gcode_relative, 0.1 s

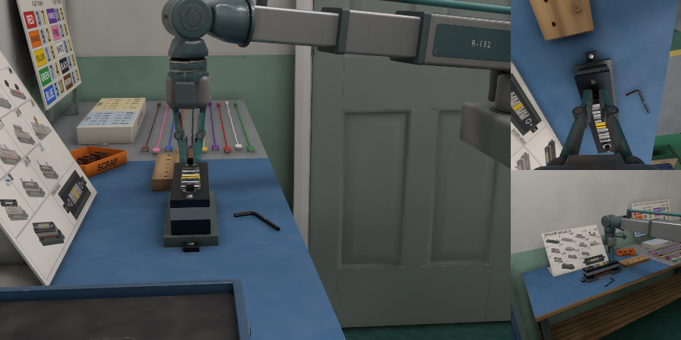R 759 222 946, 0 0 -100, -99 14 0, 11. Base. Camera 743 1370 1217, -8 -96 -25, -100 8 0

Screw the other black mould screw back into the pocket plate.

G91 G1 X0.0 Y0.0 Z0.0 A0.0 B0.0 C-12.1 S0.0
